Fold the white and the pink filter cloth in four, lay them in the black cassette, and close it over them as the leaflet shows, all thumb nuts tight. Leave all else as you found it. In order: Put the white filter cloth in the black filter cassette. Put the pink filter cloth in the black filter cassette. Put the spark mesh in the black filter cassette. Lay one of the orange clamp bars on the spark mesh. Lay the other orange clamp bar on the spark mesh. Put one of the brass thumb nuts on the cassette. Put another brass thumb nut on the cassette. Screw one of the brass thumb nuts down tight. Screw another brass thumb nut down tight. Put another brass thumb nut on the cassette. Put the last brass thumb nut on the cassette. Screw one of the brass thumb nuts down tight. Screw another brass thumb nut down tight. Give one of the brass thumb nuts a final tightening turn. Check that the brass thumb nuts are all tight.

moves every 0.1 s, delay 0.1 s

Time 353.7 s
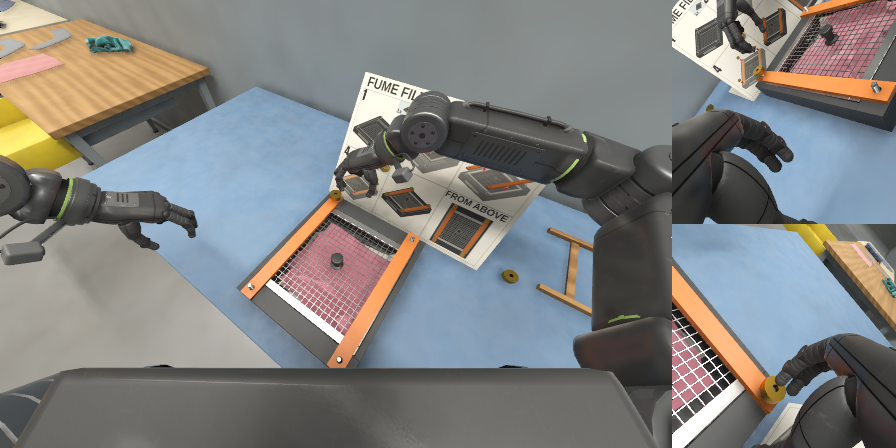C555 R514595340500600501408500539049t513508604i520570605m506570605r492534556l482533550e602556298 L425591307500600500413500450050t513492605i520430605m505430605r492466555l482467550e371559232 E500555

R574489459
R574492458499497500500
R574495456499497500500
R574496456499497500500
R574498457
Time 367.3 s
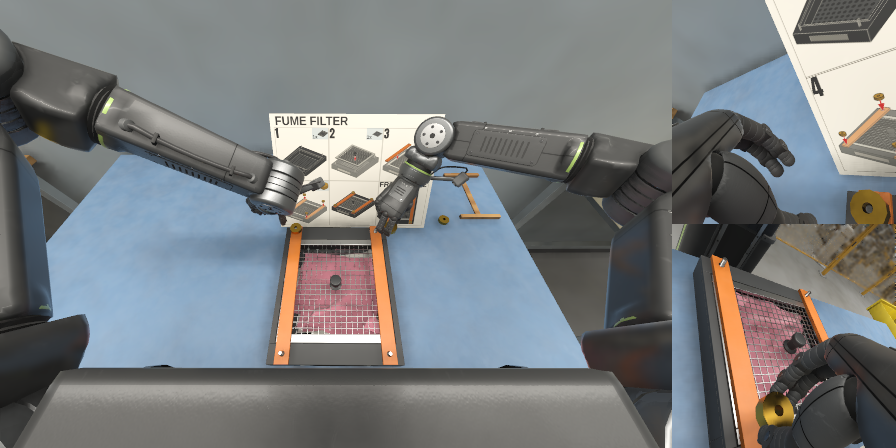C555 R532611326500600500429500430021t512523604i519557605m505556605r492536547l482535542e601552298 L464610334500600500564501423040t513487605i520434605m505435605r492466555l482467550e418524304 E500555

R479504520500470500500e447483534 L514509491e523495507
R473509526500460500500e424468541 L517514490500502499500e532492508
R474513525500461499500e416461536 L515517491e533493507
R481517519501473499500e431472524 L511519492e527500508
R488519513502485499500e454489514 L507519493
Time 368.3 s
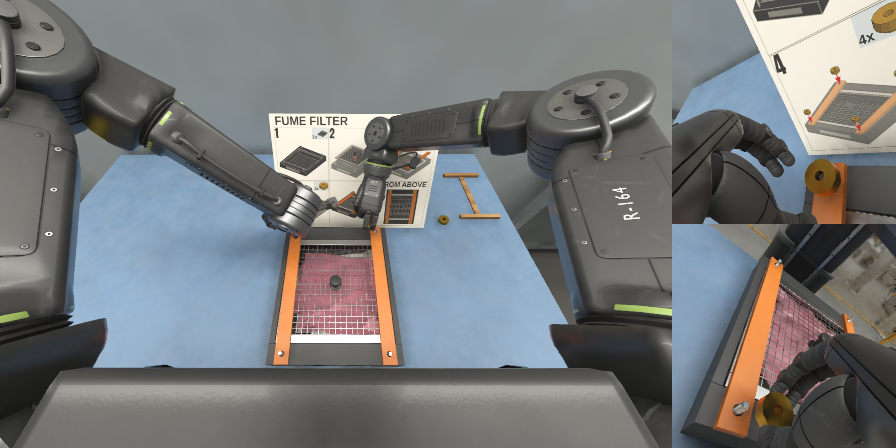C555 R522619337500600500470500405021t512523604i519557605m505556605r492536547l482535542e571542312 L471619330500600500562500422040t513487605i520434605m505435605r492466555l482467550e431523308 E500555

hold
L500500500
R505500497t502523492i499486496m500491497 L503502505
R510501495t504526490i498485495m500489496 L507505510
R512502494t504527490i498484495 L508508511
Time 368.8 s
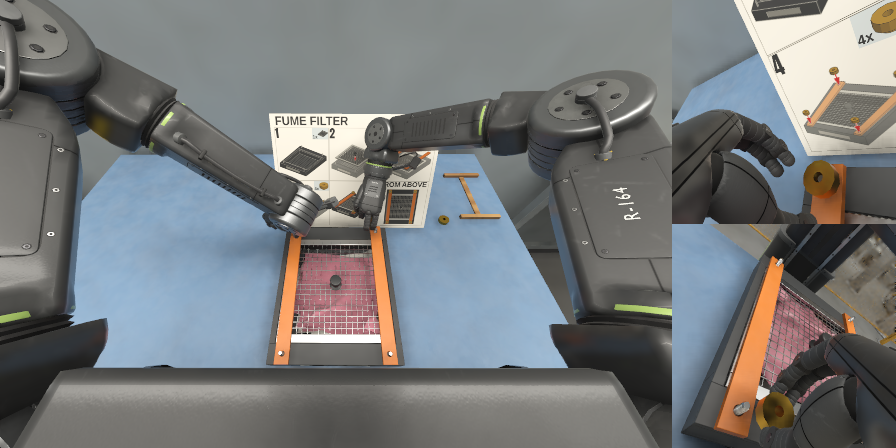C555 R523620336500600500470500405021t511523604i520556605m506556605r492536547l482535542e572542312 L471619331500600500562500422040t513487605i520434605m505435605r492466555l482467550e431524309 E500555

R510502494t505526490 L507510509
R507503495t505525491i498485495 L505512505
R503504497 L502513502
Rt504524492m499491497 L500510500500500500500
Rt504523492i498486495
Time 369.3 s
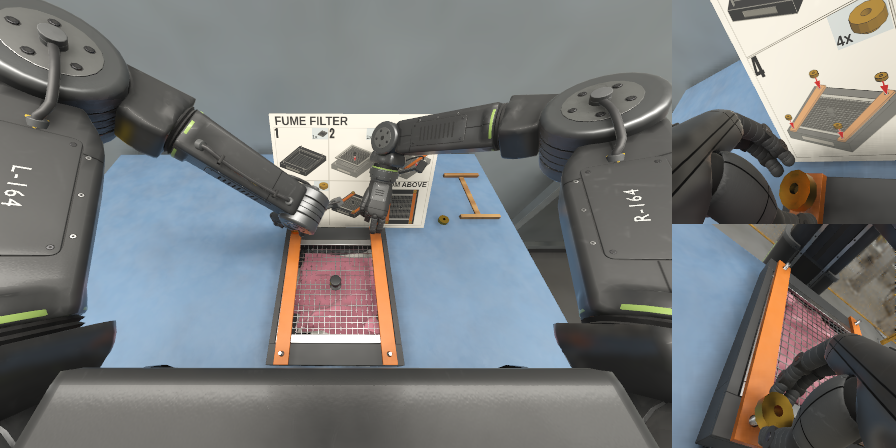C555 R526621335500600500470500405021t512523604i519556605m506556605r492536547l482535542e575542311 L474624334500600500562500422040t513487605i520434605m505435605r492466555l482467550e434528311 E500555

hold
Rt504522493i499487496m500492497 L500500499
Rt503521493
hold
Rm500493498 Lt500497500i500503500m500503500
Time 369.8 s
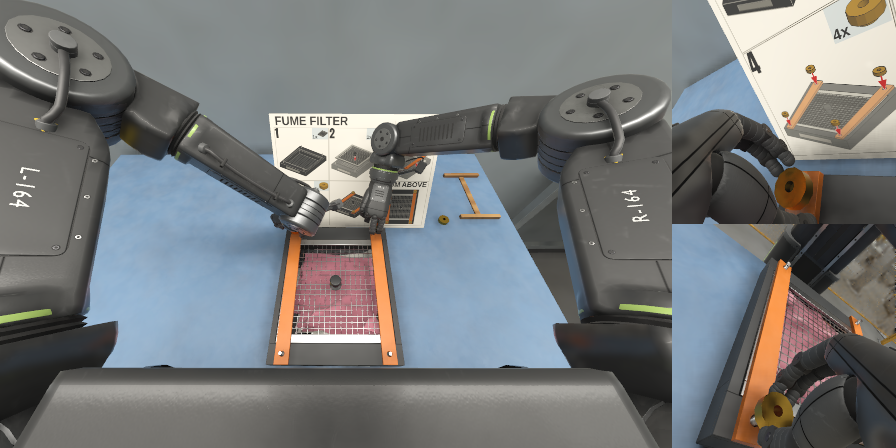C555 R526621335500600500470500405021t512522604i520556605m506556605r492536547l482535542e575543312 L474625335500600500562500422040t513487605i520434605m505435605r492466555l482467550e434529311 E500555

R500501499t503520494 Lt500491500i500508500m500505500
R500502499 Lt500495500i500510500m500505500
R500503499t504519494i497488496 Lt500495500i500505500m500505500
R500504499m499493497 Lt500496500i500499500m500505500
R500504499t504518494i498489496m499494497 Lt500498500i500501500m500502500
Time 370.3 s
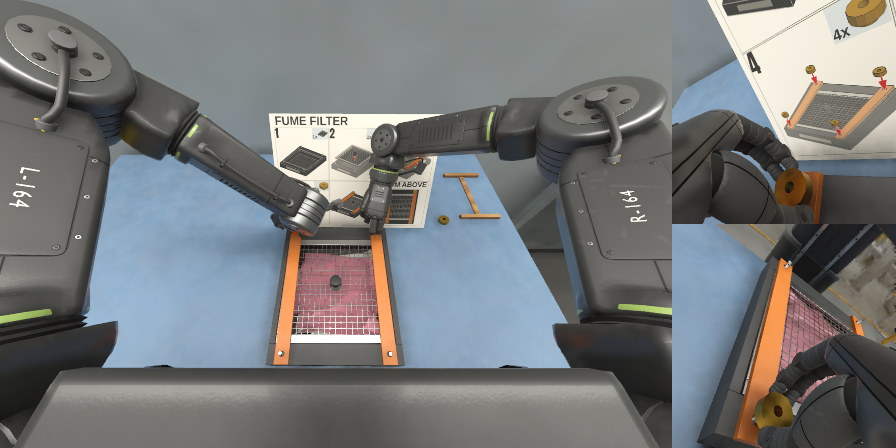C555 R526622335500600500470500405021t512522604i520556605m506556605r492536547l482535542e575543312 L474625335500600500562500422027t513480605i520441606m505441606r492466555l482467550e434529311 E500555

R500504498t503519494 Lt500490497i499507498m500505498r500500499
R500505498t503522493i499487496m500493498 Lt502480493i499513497m499510496r500500497l500500498
R500506499t504527489i498485495m500491497 Lt503472488i498516495m499515493l501500498
R500507499t504530487i498483494m500489496
R500507499 Lt502473489i498516495m500515494r500500498l501499498
